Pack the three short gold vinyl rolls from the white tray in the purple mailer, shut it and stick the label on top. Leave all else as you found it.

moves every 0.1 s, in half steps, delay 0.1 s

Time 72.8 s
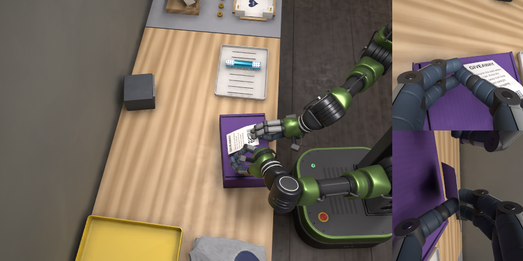C561 R540759392405530498470405499000t500495645i512508646m488507647e647739455 L522759373445571544527465590000t500505645i512496646m488497646e633737348

R512534502 L500524569
R510530500 L501526563
R508524501 L502530554
L504534540
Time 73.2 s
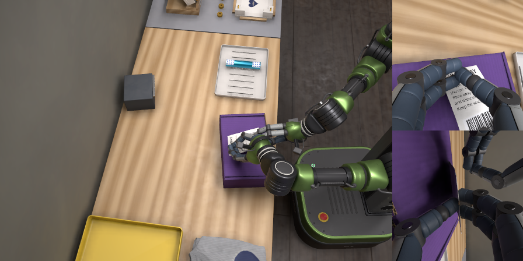C561 R543766392405530498470405499000t500495645i512508646m488507647e649739457 L522764385445571544527465590000t500505645i512496646m488497646e634737350

L504538528
R502500500 L505534518
L503530508
L502522502
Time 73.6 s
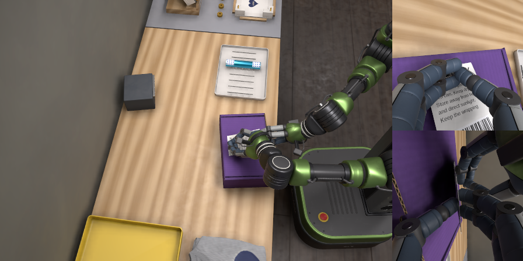C561 R543767393405530498470405499000t500495645i512508646m488507647e649739457 L522770391445571544527465590000t500505645i512496646m488497646e635737351

Rt500506497i500494497m500493497 L502518500
Rt500502499i500498499m500498499 L504516501
Rt500499500i500501500m500501500
Rt500498500i500503500m500502500 Lm500499501
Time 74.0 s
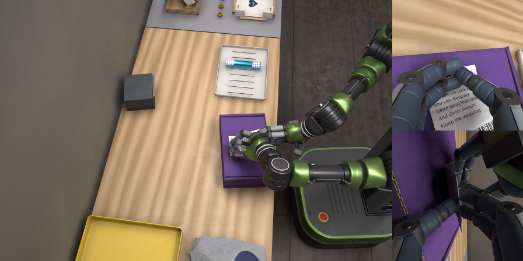C561 R543767392405530498470405499000t500494645i512508646m488507647e649739457 L522772391444570544527465590000t500506645i512496646m488500644e634737351

Rt500497500i500504500m500503500 Lt500499499m500498501
Rt500496500i500505500m500504500
Rt500491501i500505501m500506500
Rt500490501
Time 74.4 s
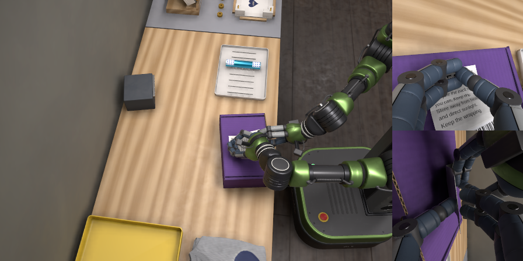C561 R543767392405530498470405499002t500491645i512511646m488510647e649739457 L522772391444570544527465590000t500506645i512497646m488500644e634737351

Rt500491501 Lm500497502
hold
R502500502t500497500 Lt500499500
R512498502t500499500
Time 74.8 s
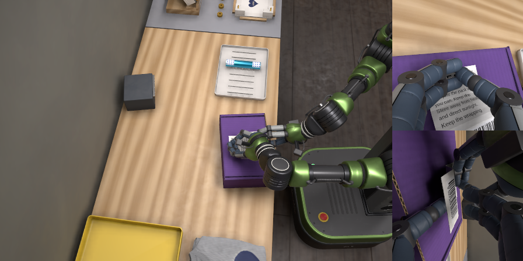C561 R543767392405530498470405499016t500481646i512514647m488515647e649739457 L522772391444570544527465590000t500506645i512497646m488500644e634737351

R525498502t500501500
R537496503 Lt500499499m500496502
R542494508498500498500t500502499i500501500m500501500
R537488531489498496500t500503499 Lt500499499
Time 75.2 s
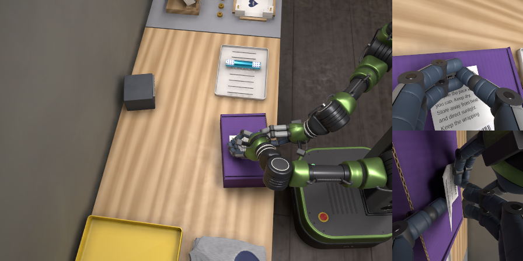C561 R546767392405530498470405499018t500479646i512515647m488515647e650739459 L522772391444570544527465590000t500507645i512497646m488502643e635737351

R525482559480494491500i500502500m500502500
R509476584472490488500
R502472593468488487500 L502510502500500498500m500494503
R500476579472490490500 Lt500499500
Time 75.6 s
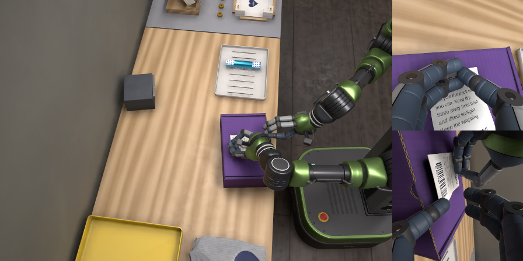C561 R551765400406534492465407507017t500482645i512516647m488516647e658739466 L522772391444570544527465590000t500508644i512497646m488502643e635737351

R498482557479494493500
R499490531 Lm500494503
Lt500499499
R500498502 L502510500m500493503
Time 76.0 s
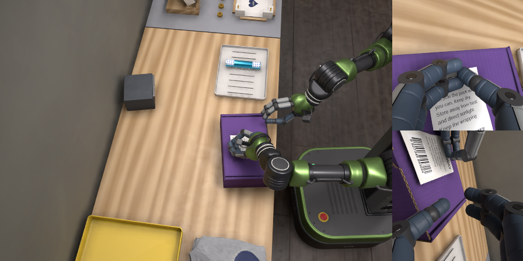C561 R551762411409537482460410518017t500482645i512517647m488517647e666738470 L522772391445571544527465590000t500508645i512497646m488501643e634737351

Lt500500499
hold
hold
hold
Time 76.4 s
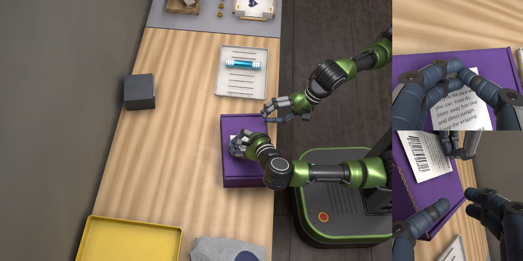C561 R551762412409537482460410518017t500482645i512517647m488517647e666738470 L522772391445571544527465590000t500509644i512497646m488502642e634737351

hold
R500502500
hold
hold
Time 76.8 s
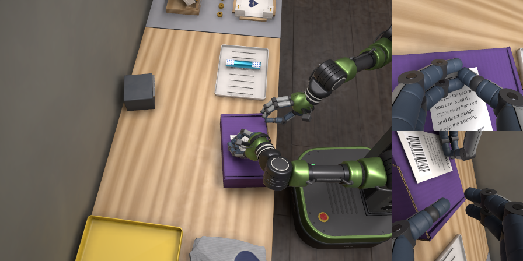C561 R551762411409537482460410518017t500482645i512517647m488517647e666738470 L522772391445571544527465590000t500509644i512497646m488502642e634737351

Lm500492504
Lt500500501
Lt500501500
R501498504496500499500t500499500i500501500m500501500 L504502501t500500499
R498496510491502497500 L504492501t500500499
R491494522485508494500t500498500i500502500m500502500 L513482504500502500500m500492503
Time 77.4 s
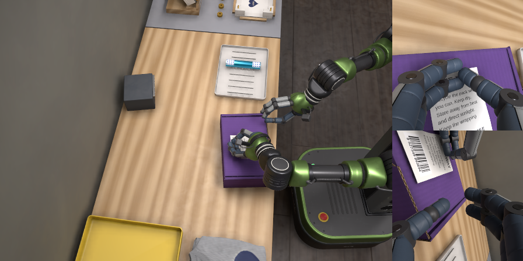C561 R550762412409538482459411519018t500482645i512517647m488517647e666738470 L522772391445571544527465590000t500509643i512497646m488501643e634737351

R485490533478512491500 L527476504
R482488541474514488500t500498500i500502500m500502500 L541478506t500496499i500503499m500499500
R480486543472514486500 L552488506t500489496i500508496m500508497
R482490539474512488500i500502500 L545502505t500505502i500499501m500498501
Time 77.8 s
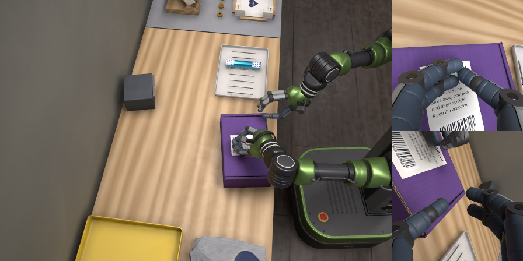C561 R548761417410541483456416533022t500480645i512519647m488519647e667738469 L527769392445571545527465590000t500507643i512498646m488495645e638738352

R484492531478510491500t500499500i500501500m500501500 L531514503t500504503m500497502
R487494524483508492500i500501500 L514520502i500498501m500497502
R491496520487506494500 L508522501t500500501
R494496513 L504516499t500497500m500501500
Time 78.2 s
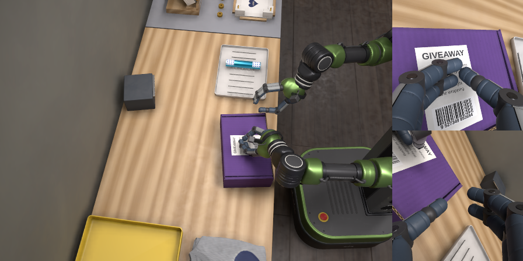C561 R545759423412544483454424546024t500479645i512520647m488520647e667738466 L531771393445571545527465589000t500510645i512497646m488494646e643739352

R497498507496502499500
R499498504 L506504501t500499499i500502499
R499498506496502499500 L508494501t500492496i500507497m500503499
R494496513491504497500t500499500i500501500m500502500 L516484502t500485492i500512494m500509496
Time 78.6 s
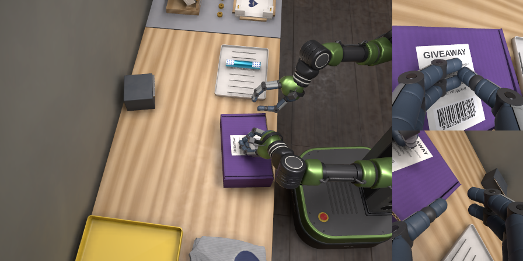C561 R544759424412544483453426548024t500479645i512520647m488520647e666739466 L532772392445570545528465589000t500508645i512497646m488498645e644739352

R489494522485506494500 L529478502
R486492528482508491500t500498500i500502500 L541480502t500494497i500505497m500504498
R487492532480510491500 L549492501t500502501i500499501m500498501
R488492528483508492500 L542504500t500502501
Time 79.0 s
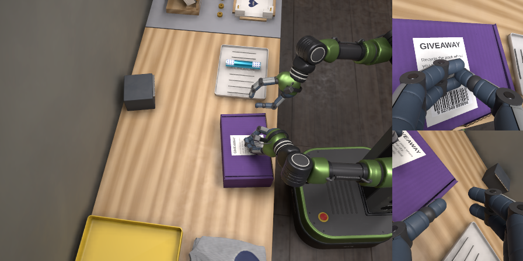C561 R542758428413546482452432556027t500477645i512522647m488522647e665739465 L536769393445571545527465590000t500505643i512499645m488499645e648739352

R491496522487506494500 L528514500
R494496513491504495500m500501500 L514520500
R495496509493504497500 L506520501
L504516499
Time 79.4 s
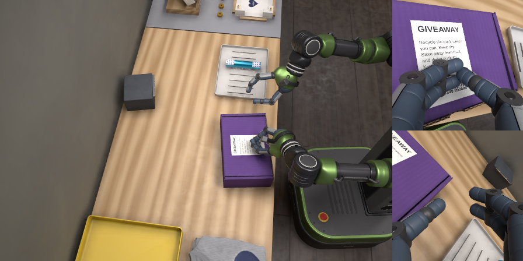C561 R540757431414548481452439563029t500476645i512522647m488522647e663739463 L541772393445571545527465589000t500507644i512498646m488497645e653740352

L504508499i500501499
Lt500499500
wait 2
R499498504498500498500 L504494499
R497498509493502497500t500499500i500501500m500501500 L503478495
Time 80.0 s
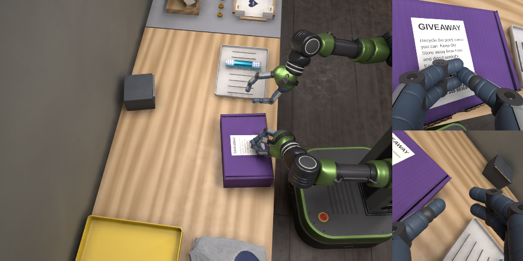C561 R540757432414548482452440564029t500476645i512522647m488523647e663739463 L541772392445570545528465589000t500507645i512498646m488499644e653739352

R492496515489504496500 L502448484498500500500
R491494520485506494500t500498500i500502500 L499426470497500505500
R489492522485508494500t500499500 L498432448493498509500t500501500i500498500m500498500
R491494520487506494500t500499500 L496454432492496513500t500503501i500495501m500495501
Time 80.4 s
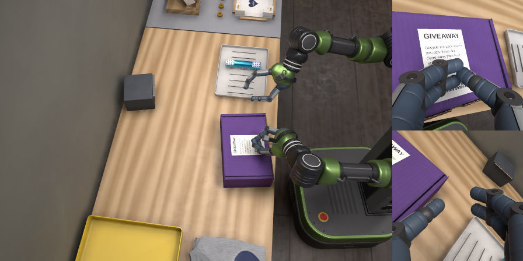C561 R538757434415549480452446569031t500475646i512524647m488524647e661739463 L541764389444571544528466590000t500507645i512498646m488497646e653740352

R492496517489506496500 L494474420489494518500t500508501i500489501m500490501
R494496515491504495500m500501500 L492484418487494518500t500504501i500493501m500493501
R494496513491504497500 L492488418487494518500t500508500i500490500m500491500
R494496513491504497500t500499500i500501500 L492488418487494518500t500503500i500495500m500496500
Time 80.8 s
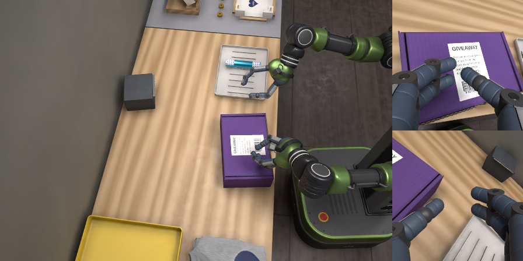C561 R537756437416551480453452574033t500474646i512524647m488524647e659739462 L539759376436567538528475593007t500513646i512489647m488489646e654740351

R494496513491504495500 L492488418487494520500t500507500i500492500m500493500
R494496515491504495500m500501500 L492488418485494520500t500504500i500496500m500496500
R496496513491504495500 L492490418485492520500t500507500i500494500m500493500
R494496515491506497500 L492488418485492518500t500504500m500496500
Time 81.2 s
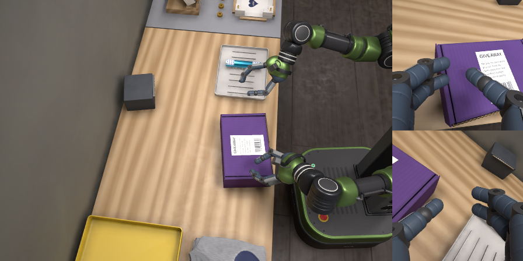C561 R535756439417552479453457577034t500474646i512525647m488525647e658739462 L538757362428562530527486595020t500519646i512482647m488482646e655740351

R494496515491506497500 L494490418487492518500t500506500i500494500m500494500
R494496513491504497500 L494488420487494518500t500503500
R496496511491502497500 L494492434488494516500t500504500i500496500m500495500
R497496509493502497500 L495492450492496511500i500497500m500497500
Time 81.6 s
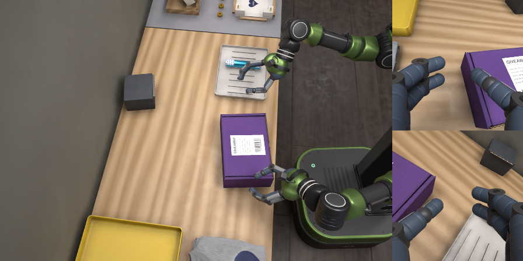C561 R534755442418552479455462581034t500474646i512525647m488525647e656739462 L536755347420556522524496597032t500525646i512476647m488476646e655740351

L498496472495498507500
hold
hold
hold
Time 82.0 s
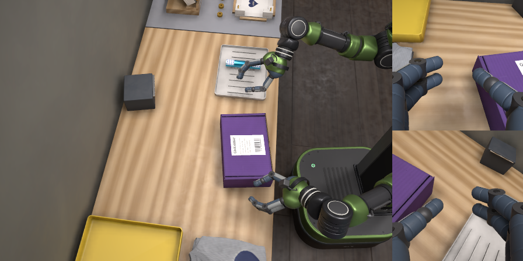C561 R534755442418553478455464582034t500474646i512525647m488525647e655740462 L535755342417553520523500597036t500527646i512474647m488474646e654740351

hold
hold
hold
hold
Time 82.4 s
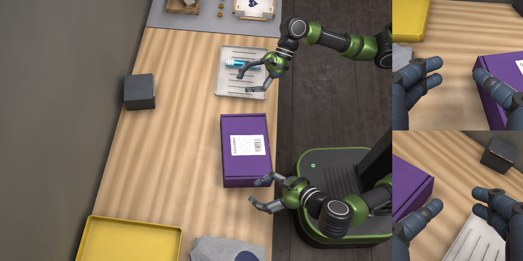C561 R534755442418553478455464582034t500474646i512525647m488525647e655740462 L535755342417553520523500597036t500527646i512474647m488474646e654740351

hold
hold
hold
hold
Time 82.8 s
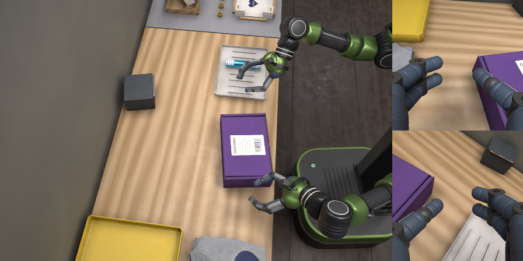C561 R534755442418553478455464582034t500474646i512525647m488525647e655740462 L535755342417553520523500597036t500527646i512474647m488474646e654740351

done
